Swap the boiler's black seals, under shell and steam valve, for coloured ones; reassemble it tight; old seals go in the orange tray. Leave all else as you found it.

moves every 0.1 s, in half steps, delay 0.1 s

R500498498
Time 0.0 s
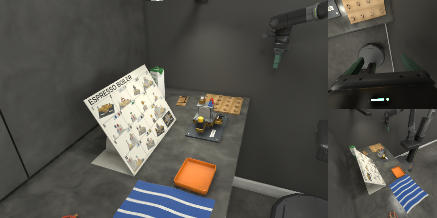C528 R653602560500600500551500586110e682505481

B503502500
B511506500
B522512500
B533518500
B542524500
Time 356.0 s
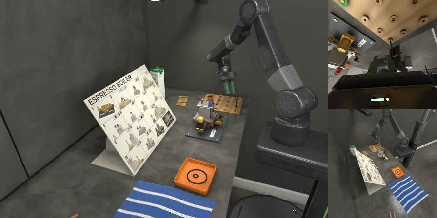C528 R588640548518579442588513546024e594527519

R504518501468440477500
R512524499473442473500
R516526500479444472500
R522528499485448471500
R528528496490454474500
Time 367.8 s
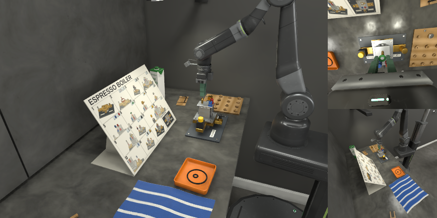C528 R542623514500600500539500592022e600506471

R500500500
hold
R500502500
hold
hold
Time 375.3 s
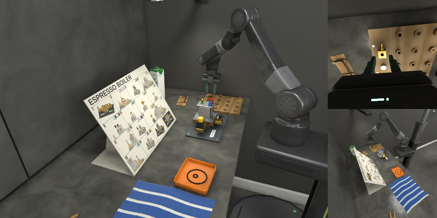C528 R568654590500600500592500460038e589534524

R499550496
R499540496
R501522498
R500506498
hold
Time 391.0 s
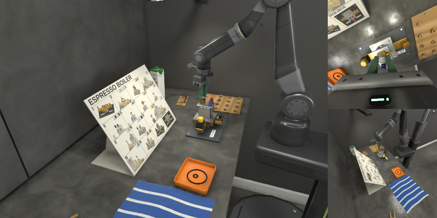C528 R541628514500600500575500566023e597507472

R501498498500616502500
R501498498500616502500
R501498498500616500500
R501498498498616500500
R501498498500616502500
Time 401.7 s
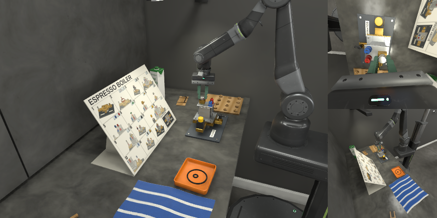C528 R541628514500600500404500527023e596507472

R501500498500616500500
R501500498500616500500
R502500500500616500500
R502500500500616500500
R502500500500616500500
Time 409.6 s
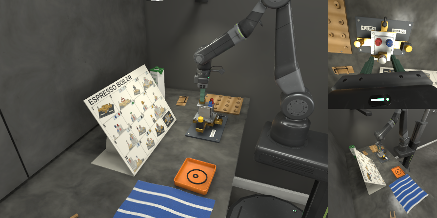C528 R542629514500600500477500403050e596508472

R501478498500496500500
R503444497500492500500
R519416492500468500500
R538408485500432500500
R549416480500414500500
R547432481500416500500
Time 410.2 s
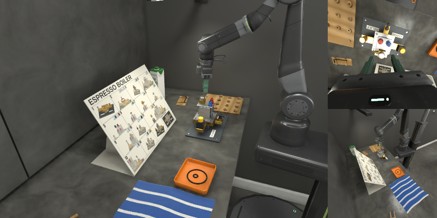C528 R545614512500600500502500400050e608504467

R532454486500440500500
R515478492500472500500
hold
hold
R500502500500500498500
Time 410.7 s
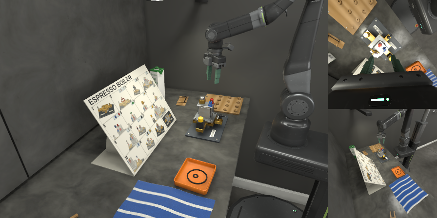C528 R552603509499600500545501411050e620502462

hold
hold
hold
hold
hold
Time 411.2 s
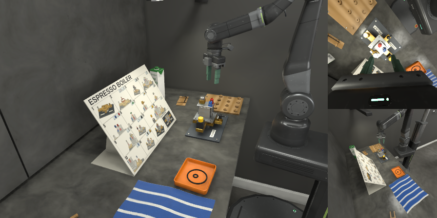C528 R552604509500600500545500411050e619502462

hold
hold
hold
hold
hold
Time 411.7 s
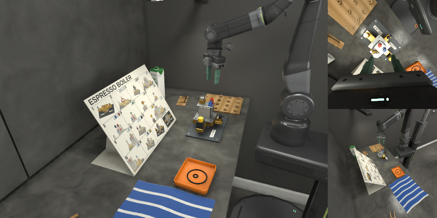C528 R552604509500600500545500411050e619502462

done
